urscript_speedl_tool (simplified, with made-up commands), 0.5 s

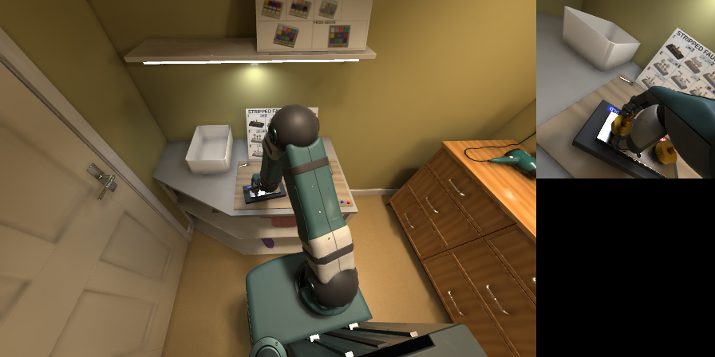R -67 754 527, -19 98 -1, -15 -2 99, 33, tips 12 22 124, 24 70 126, 7 71 125. Base. Head -12 52. Camera 821, 0 78 62, 100 0 0

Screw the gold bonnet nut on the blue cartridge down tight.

speedl(in_tool([0.003, -0.002, 0.001, -0.19, -1.07, -1.51]), a=5)
rq_move(149)
set_thumb([0.005, -0.003, 0.001])
set_index([0.000, 0.002, 0.000])
set_middle([0.000, 0.002, 0.000])
set_base([0.000, 0.000, 0.000])
set_head([0.00, 0.00])
